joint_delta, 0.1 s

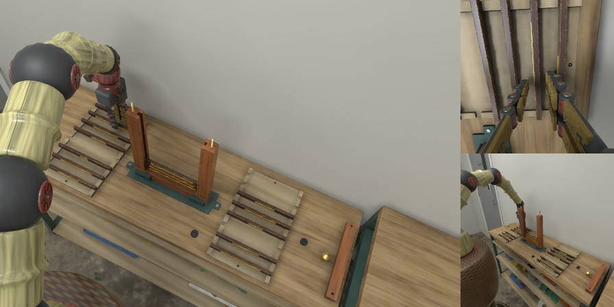R joints -25 48 26 61 0 45 115, 686 305 50, 0 -1 -100, 100 1 0, 27. Torso joints 249. Base. Camera 72 -278 1103, 54 15 -83, 42 -90 12

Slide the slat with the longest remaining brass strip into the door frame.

R500510505497500486500500 B500500500
